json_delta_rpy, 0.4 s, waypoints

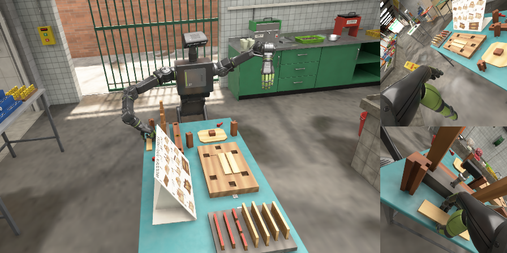R 489 -383 15, 1 0 -100, 1 100 0, 34, tips 15 21 124, 24 70 126, 6 71 125, -10 40 66, -21 39 59. L 480 381 314, 0 0 -100, -94 34 0, 96, tips 15 12 123, 21 -106 124, 4 -106 125, -13 -107 122, -28 -104 102. Base. Camera 1934 -264 903, -86 9 -49, 14 99 -6

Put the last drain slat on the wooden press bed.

{"right": {"position": {"x": -3.5, "y": -5.3, "z": 20.2}, "rotation": {"roll": 0.0, "pitch": 0.2, "yaw": -1.2}, "grip": 0.17, "thumb": {"thumb_x": 2.0, "thumb_y": 21.1, "thumb_z": -4.9}, "index": {"index_x": -1.2, "index_y": -10.3, "index_z": -2.2}, "middle": {"middle_x": -0.9, "middle_y": -9.0, "middle_z": -2.7}, "ring": {"ring_x": 0.0, "ring_y": 0.0, "ring_z": -3.0}, "little": {"little_x": 0.5, "little_y": 0.0, "little_z": -3.0}}, "left": {"position": {"x": 0.5, "y": -0.2, "z": -0.2}}, "base": {"forward": 0.0, "left": -0.1, "turn_left": 0.0}}
